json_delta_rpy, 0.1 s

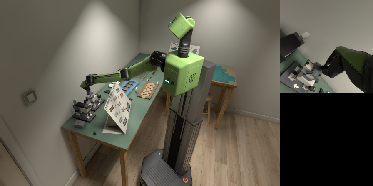R 412 -694 214, -41 -28 -87, 53 -85 3, 1, tips 16 37 124, 16 60 125, 6 45 62, -10 43 56. Base. Camera 825 597 1072, -50 -65 -57, -80 60 2

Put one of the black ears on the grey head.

{"arm": {"grip": 0.00}}
